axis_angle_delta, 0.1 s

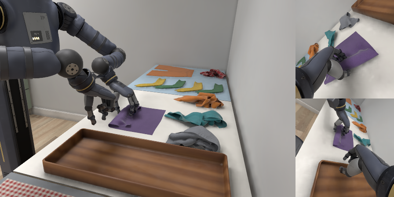R 460 -170 94, 0 0 -100, 34 94 0, 15, tips 15 26 124, 15 68 125, 6 43 75, -10 40 66, -22 39 59. L 458 58 23, 7 -1 -100, -100 2 -7, 40, tips 14 -21 124, 21 -76 126, 4 -77 124, -13 -71 121, -28 -73 110. Base. Camera 781 -744 401, -25 91 -34, 96 28 4

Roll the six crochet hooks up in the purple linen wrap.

right position: 0.1 0.0 0.0; rotation: -0.17 0.98 -0.05 0.1; gripper: 1.5; thumb: 0.0 0.0 0.0; index: 0.0 0.0 0.0; middle: 0.0 0.0 0.0; little: 0.0 0.0 -0.1
left position: -0.2 0.1 -0.6; rotation: 0.12 0.99 -0.01 1.0; gripper: 2.5; thumb: 0.1 -0.5 -0.1; index: 0.0 0.5 0.0; middle: 0.0 0.1 0.0; ring: 0.0 0.0 0.0; little: 0.0 0.0 0.0
